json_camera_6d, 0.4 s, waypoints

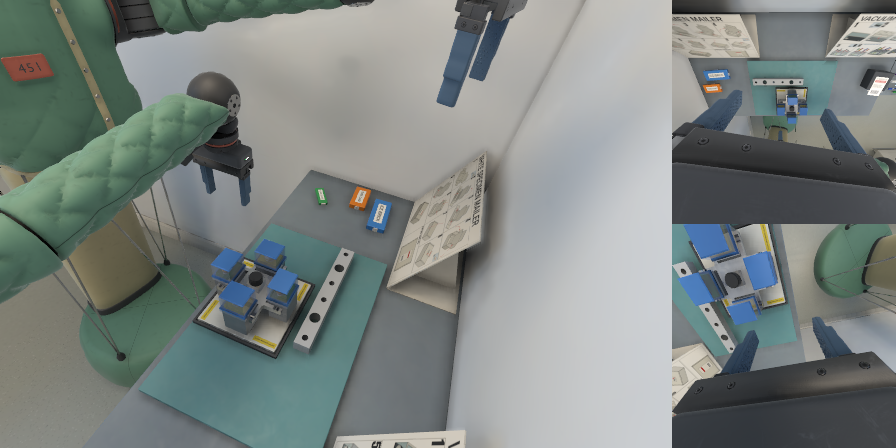R -234 -67 720, -11 72 68, -93 -32 19, 76. L 157 -174 402, -11 73 68, -56 52 -65, 110. Base. Camera 740, 11 -72 -68
{"right": {"position": [-0.234, -0.067, 0.720], "rotation": [-0.359, 0.613, -0.704, -0.927, -0.323, 0.191], "gripper": 0.076}, "left": {"position": [0.157, -0.174, 0.402], "rotation": [0.822, 0.450, -0.349, -0.559, 0.521, -0.645], "gripper": 0.110}, "base": [0.000, 0.000, 0.000]}

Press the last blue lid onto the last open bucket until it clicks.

{"done": true}
